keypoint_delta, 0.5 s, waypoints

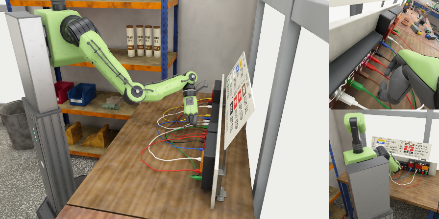R 150 625 1123, 18 98 4, -16 7 -99, 8, tips 18 31 106, 18 64 108, 6 43 74, -10 40 66. Base. Camera 697, 0 44 90, 100 0 0

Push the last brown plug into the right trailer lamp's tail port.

R448497504550484500553486509t500500500i500499500m500500499r500501499 B500500500
